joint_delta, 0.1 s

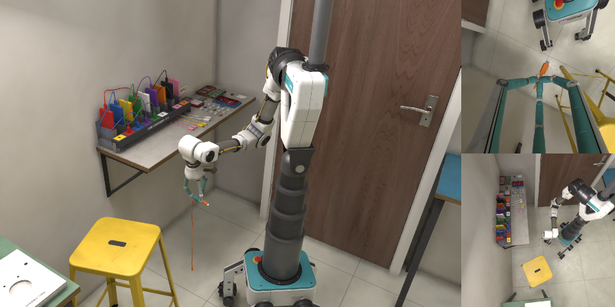R joints 7 20 -41 114 18 -115 -1, 353 -158 680, -11 -15 -98, 67 72 -19, 1, tips 0 -6 201, 6 5 200, -3 6 199. Torso joints 384. Base. Camera 390 1198 1737, -10 -85 -52, -99 10 4

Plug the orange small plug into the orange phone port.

R497501499491501508498499t500508497i493494497m504493497 T523 B500500500
